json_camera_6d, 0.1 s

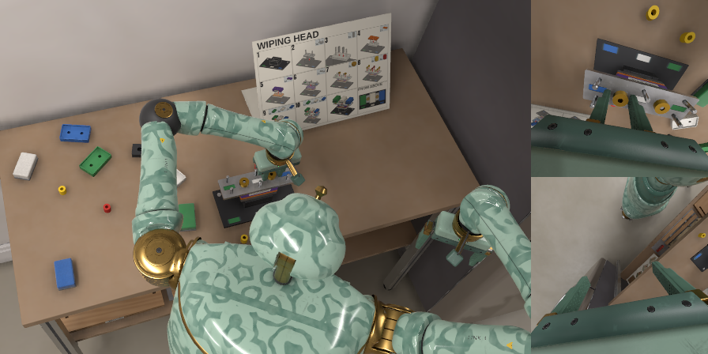R 395 162 1338, -9 50 86, -95 -30 7, 110. L 17 -8 1626, -13 40 91, -93 26 -24, 32. Base. Camera 1506, 9 -50 -86
{"right": {"position": [0.395, 0.162, 1.338], "rotation": [-0.297, 0.813, -0.500, -0.950, -0.303, 0.072], "gripper": 0.110}, "left": {"position": [0.017, -0.008, 1.626], "rotation": [0.333, 0.881, -0.337, -0.934, 0.259, -0.244], "gripper": 0.032}, "base": [0.000, 0.000, 0.000]}

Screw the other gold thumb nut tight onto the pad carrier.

{"right": {"position": [0.395, 0.162, 1.338], "rotation": [-0.297, 0.814, -0.500, -0.950, -0.303, 0.072], "gripper": 0.110}, "left": {"position": [0.017, -0.009, 1.628], "rotation": [0.345, 0.830, -0.439, -0.934, 0.260, -0.244], "gripper": 0.032}, "base": [0.000, 0.000, 0.000]}
